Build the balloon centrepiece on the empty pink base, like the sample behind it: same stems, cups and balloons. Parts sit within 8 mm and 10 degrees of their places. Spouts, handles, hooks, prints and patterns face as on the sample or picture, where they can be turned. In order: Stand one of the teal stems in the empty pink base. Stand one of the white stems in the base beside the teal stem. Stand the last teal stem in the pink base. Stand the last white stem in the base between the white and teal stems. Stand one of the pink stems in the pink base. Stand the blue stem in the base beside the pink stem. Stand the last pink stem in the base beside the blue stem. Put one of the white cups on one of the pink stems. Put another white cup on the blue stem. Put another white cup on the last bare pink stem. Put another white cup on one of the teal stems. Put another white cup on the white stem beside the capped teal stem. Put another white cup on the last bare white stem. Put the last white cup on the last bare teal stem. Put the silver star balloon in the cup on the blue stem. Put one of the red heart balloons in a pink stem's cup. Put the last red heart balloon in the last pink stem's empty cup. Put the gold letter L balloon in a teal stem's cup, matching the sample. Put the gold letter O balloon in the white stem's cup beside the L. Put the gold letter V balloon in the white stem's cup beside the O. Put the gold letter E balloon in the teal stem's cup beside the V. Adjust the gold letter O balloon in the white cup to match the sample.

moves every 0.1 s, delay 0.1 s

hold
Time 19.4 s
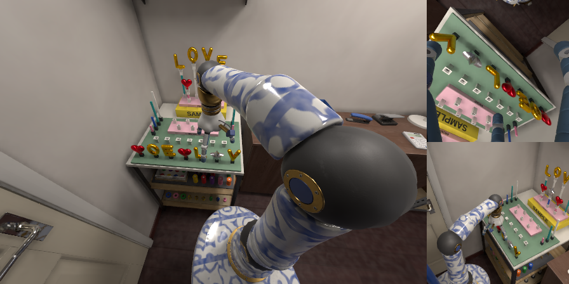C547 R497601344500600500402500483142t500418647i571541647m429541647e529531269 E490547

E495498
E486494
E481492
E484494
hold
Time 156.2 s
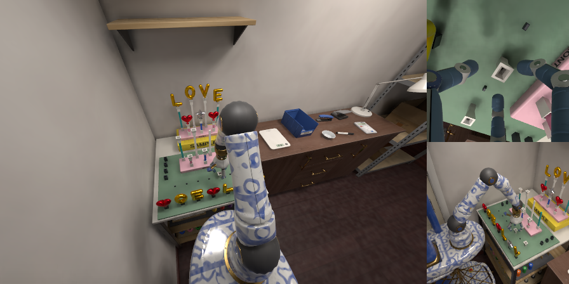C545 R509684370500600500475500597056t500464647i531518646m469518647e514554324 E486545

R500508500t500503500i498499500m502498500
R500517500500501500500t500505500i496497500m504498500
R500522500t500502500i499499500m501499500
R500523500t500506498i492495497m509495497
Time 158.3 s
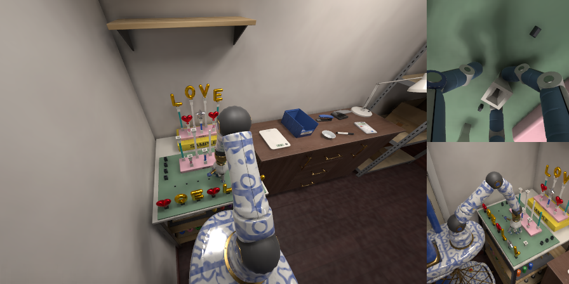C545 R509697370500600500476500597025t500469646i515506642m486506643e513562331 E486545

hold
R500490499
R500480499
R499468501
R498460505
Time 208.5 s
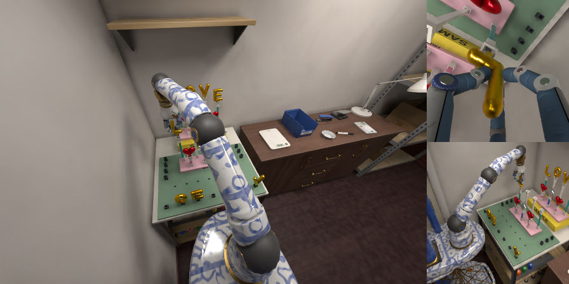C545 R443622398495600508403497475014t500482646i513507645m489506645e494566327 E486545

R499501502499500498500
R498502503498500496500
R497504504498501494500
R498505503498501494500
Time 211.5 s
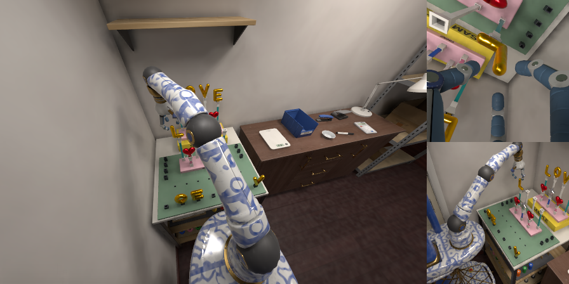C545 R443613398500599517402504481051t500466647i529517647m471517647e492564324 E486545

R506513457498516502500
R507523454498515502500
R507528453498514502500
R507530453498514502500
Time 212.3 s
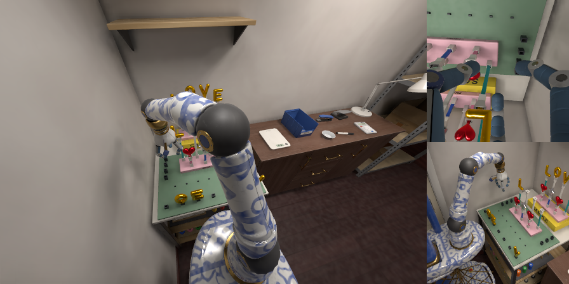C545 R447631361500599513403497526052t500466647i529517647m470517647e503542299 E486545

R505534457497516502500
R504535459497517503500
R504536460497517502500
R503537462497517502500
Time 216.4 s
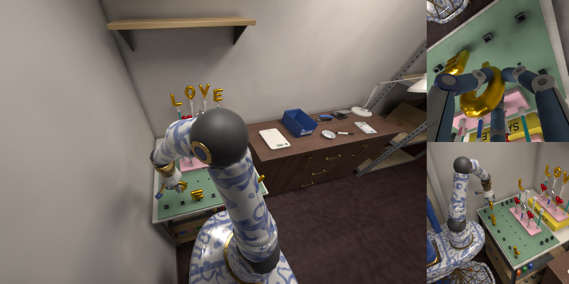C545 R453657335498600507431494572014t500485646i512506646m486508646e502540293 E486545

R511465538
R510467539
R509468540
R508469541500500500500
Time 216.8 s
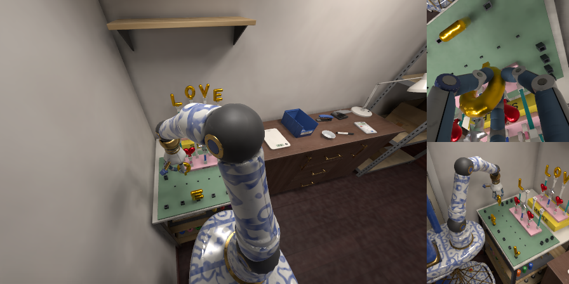C545 R457642351498600507431494572014t500485646i512506646m486508645e507539295 E486545

R508469542
R507470542
R506471542
R506472543
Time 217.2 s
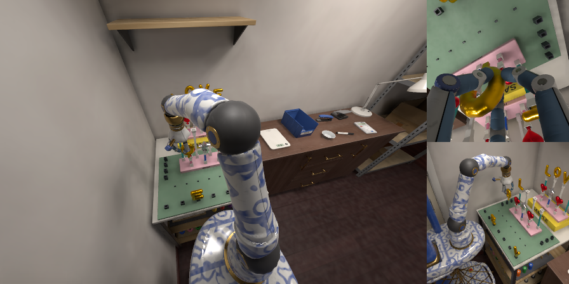C545 R461628369498600506431494572014t500485646i512506646m486508645e507541301 E486545

R506472544
R506473544
R505474543
R503478539
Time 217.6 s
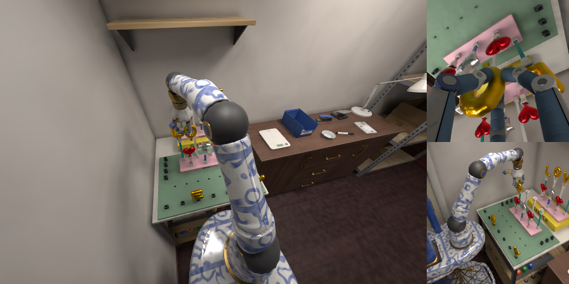C545 R464616388498600506431494572014t500485646i512506646m486508645e504548313 E486545

R502484532
R502494522
R501502513
R500503506t500514493i483491490m516491491
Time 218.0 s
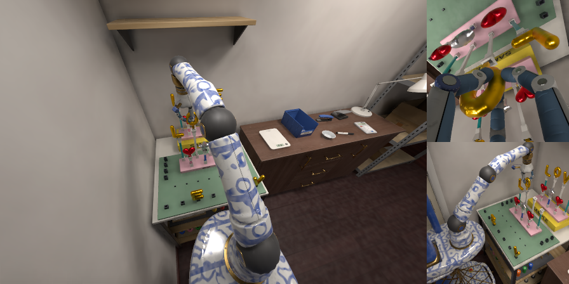C545 R465609402498600506431494572014t500485646i512506646m486508645e501560325 E486545

Rt500511494i486493492m513493493
hold
hold
R498502502498498499500m513492493
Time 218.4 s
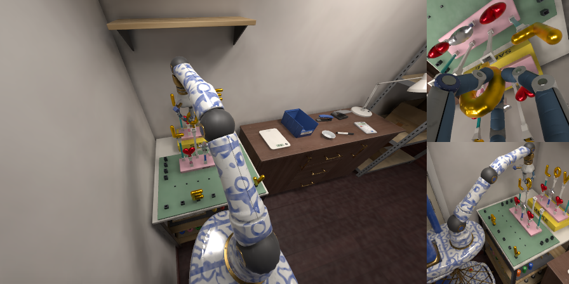C545 R465610403499600507431494572014t500485646i512507646m485508646e501561327 E486545

R497505504496496498500
R497509504496497498500t500512494i485492491m514492492
R498510501t500514493i483490489m516491490
R501508499500500500500t500512495i486492492m513492493
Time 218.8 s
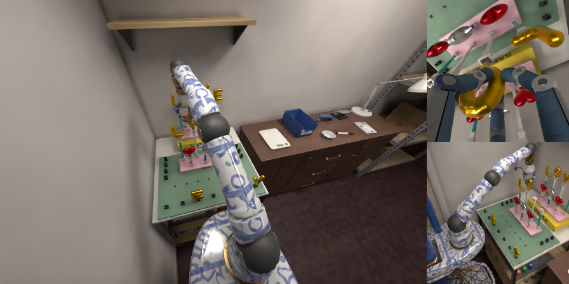C545 R464612404501600502428499569014t500485646i512507646m485508646e498568331 E486545

R503508499501501501500
R504510500501501503500m513493493
R504511500501501504500t500512494
R504512501500501505500t500513493i484490490m515491491
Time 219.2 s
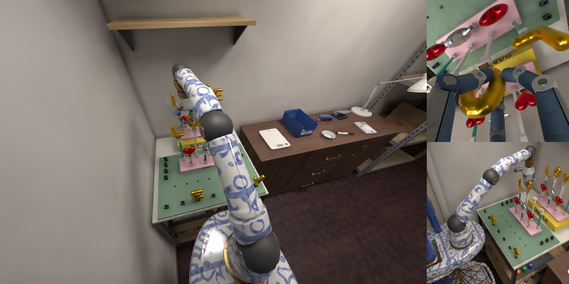C545 R465616404498600503429496570014t500485646i512507646m486508645e500565330 E486545

R503511501499500505500t500515492i481489488m517490490
R502508501t500516491i479488486m519489488
Rt500515492m518488489
hold
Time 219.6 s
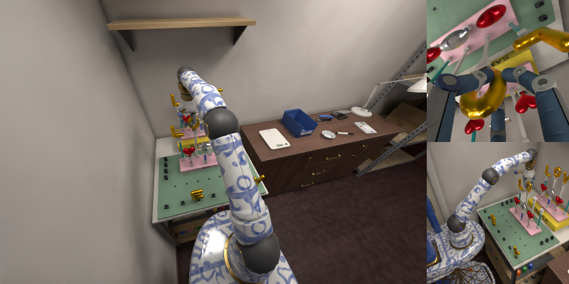C545 R466619405493600503429493570013t500486645i512507646m486509645e503562329 E486545

hold
R498503500500500499500
R496501500500500497500
R496500500500500497500
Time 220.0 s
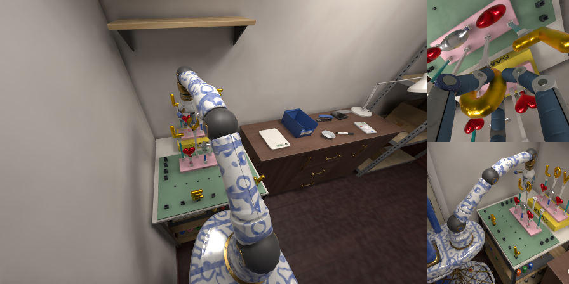C545 R465618404494600503429494570013t500486645i512507646m486508645e503562328 E486545

R496499500500500498500
hold
R499499500t500510495i486490491m512493494
hold
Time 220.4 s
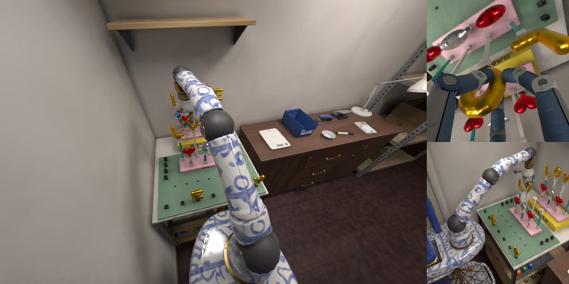C545 R464618404497600503429495570013t500486646i512507646m486508645e501563329 E486545

hold
R500497500t500506497i493495496m506496497
R500492500501500500500t500501500i499500500m501500500
R501484499503500500500t500500499i501501500m500501500
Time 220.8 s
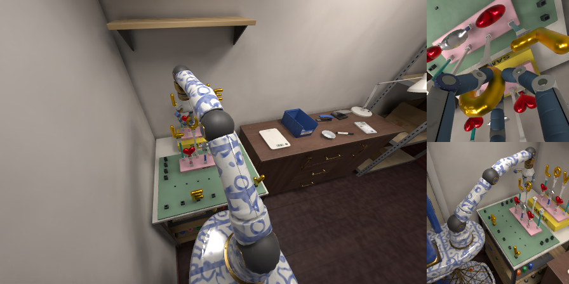C545 R464618404497600503429495570015t500485646i512507646m485508646e501563329 E486545

R501476498505500501500t500499499i501501500m500501499
R500471498506500502500t500499499i502501500m500500499
R502471499506500502500t500499500i503502500m499500499
R510476496504495500500t500492500i509505500m493503500
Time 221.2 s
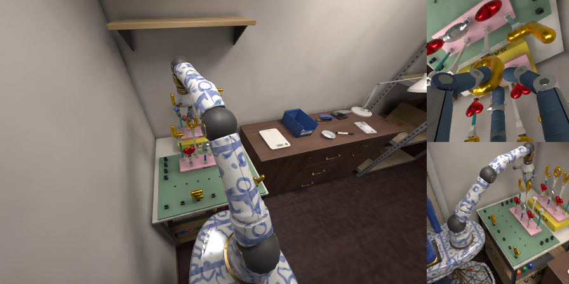C545 R464607404495599511429489570020t500482646i514509647m483510646e502559325 E486545

R519484491501489499500t500486501i514507500m487507501
R530499485499488499500t500483500i517509500m484509501
R539515481499489498500t500482500i517510500m483510500
R542523479499489498500i512507500m489507500
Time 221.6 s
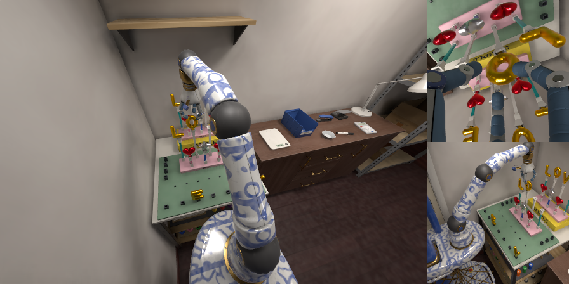C545 R474604399494599512420488559052t500466647i529516647m470517647e508551319 E486545

R542525479499489499500m495503500
R541525480498489499500
R542525480498489498500
R541526480499489498500
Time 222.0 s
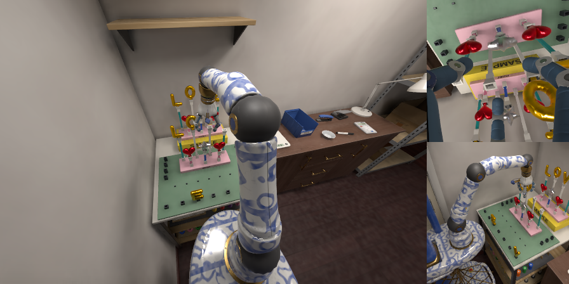C545 R493615390494599510411490544071t500456646i537522647m462522647e518542308 E486545

R541526480499489498500
R541525480499490498500
R541525480499490498500
R542525480498489498500
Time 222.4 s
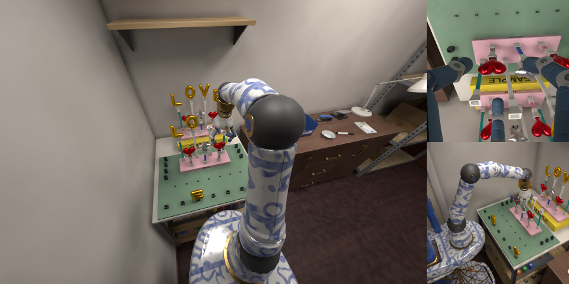C545 R511626382495600508405493529071t500456646i538522647m462522647e524538300 E486545

R542526480498489498500
R541526480499489498500
R540525480499489498500
R541525480499489498500
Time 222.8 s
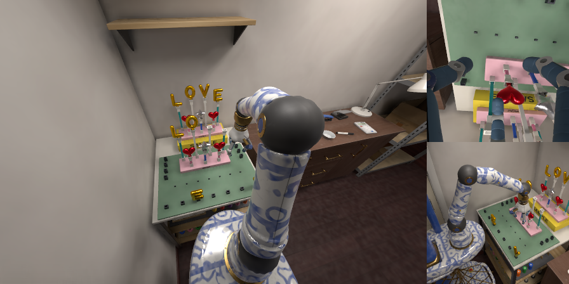C545 R529637373496600506401495513071t500456646i538522647m462522647e529537297 E486545

R542525481499490499500
R541525481499490499500
R541526480499489498500
R540527481499489498500
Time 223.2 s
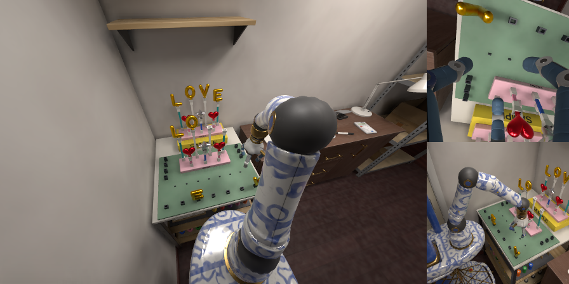C545 R547649364497600504400497497071t500456646i538522647m462522647e534537297 E486545

R538528482499490498500
R530528486499491498500
R521527490500492498500
R511522495500493498500
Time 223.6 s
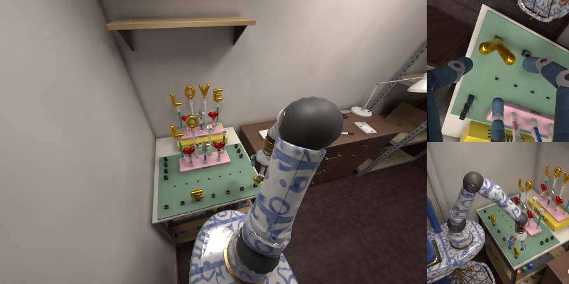C545 R562661357498600502402499482071t500456646i538522647m462522647e540540301 E486545

R504515497500495499500
R501507499
hold
hold
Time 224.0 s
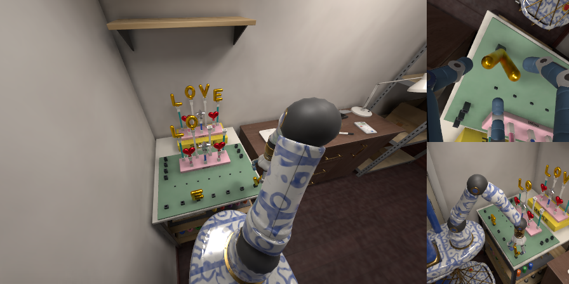C545 R564667356499600502403500476071t500456646i538522647m462522647e544542305 E486545

hold
R499509500500499500500t500505500i496498500m504498500
R499518500t500507499i490494498m510494498
R500527500t500501500i498499500m502499500
R500531500t500505499i494496499m506496499
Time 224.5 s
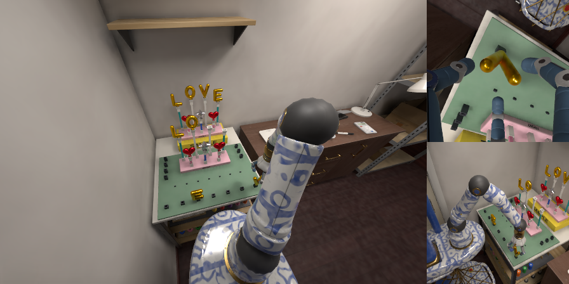C545 R563670356499600502403500475063t500460646i534520646m466520646e545543308 E486545

R500530500t500500501i502501501m498501501
R500525500
R500519500
R500513500t500499500
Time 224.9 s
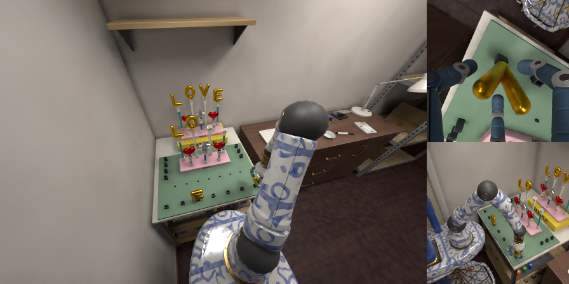C545 R563683356499600502403500475059t500462647i532519647m468519646e548550316 E486545

R500506500
R500502500
hold
hold
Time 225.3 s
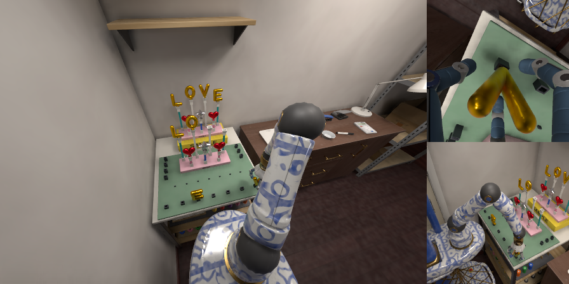C545 R563687356499600502403500475061t500461647i533519647m467519647e550552318 E486545

Ri491495500m509495500
Ri493496503m507496503
Ri484491496m516491496
Ri484490494m516491494
Ri484491493m516491493
